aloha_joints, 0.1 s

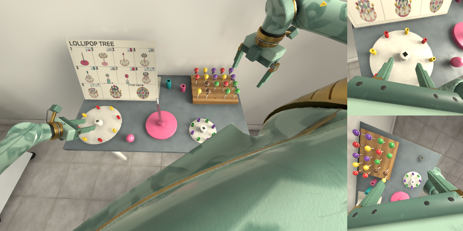R joints 109 104 -104 124 -130 114 -106, 277 -478 279, -2 0 -100, -100 3 2, 110. L joints 59 34 -81 67 111 -42 -41, 562 140 64, 27 -59 -76, -91 -42 0, 56. Torso joints 397. Base. Head -33 60. Camera 102 -37 637, 42 -28 -86, -55 -83 0
[1.024, 0.590, -1.414, 1.162, 1.943, -0.738, -0.714, 0.51, 1.903, 1.821, -1.815, 2.169, -2.272, 1.994, -1.842, 1.00, 0.397, 0.000, 0.000, 0.000, -0.583, 1.040]

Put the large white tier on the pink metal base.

[1.023, 0.585, -1.415, 1.157, 1.940, -0.735, -0.714, 0.51, 1.903, 1.821, -1.815, 2.169, -2.272, 1.994, -1.843, 1.00, 0.397, 0.000, 0.000, 0.000, -0.580, 1.041]
